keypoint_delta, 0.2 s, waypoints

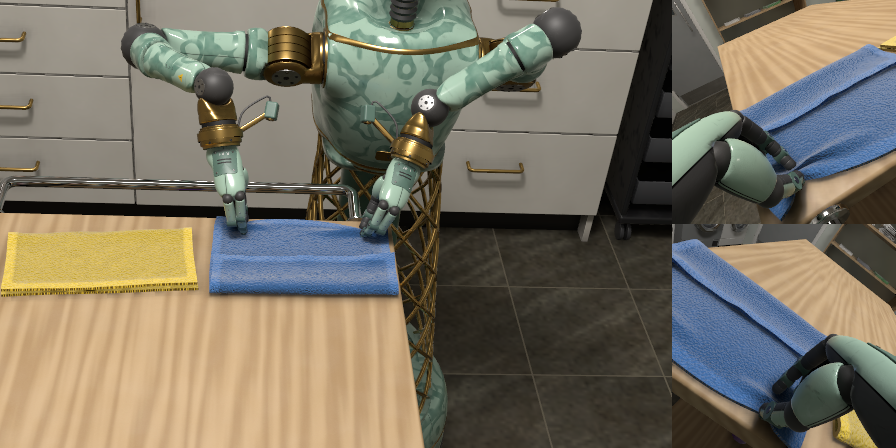R -66 994 1309, 21 98 1, 3 0 -100, 6, tips 13 25 105, 13 51 106, 6 36 62. L 114 996 1314, -42 91 -1, -3 0 100, 0, tips 14 -32 102, 14 -48 103, 6 -37 57. Camera 1869, 4 60 80, 100 -7 0

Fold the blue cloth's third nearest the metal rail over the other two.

R501502496499501495499501506t500506500i501493500m500500500 L500500496499500500499500500t500491497i501508497m500500497
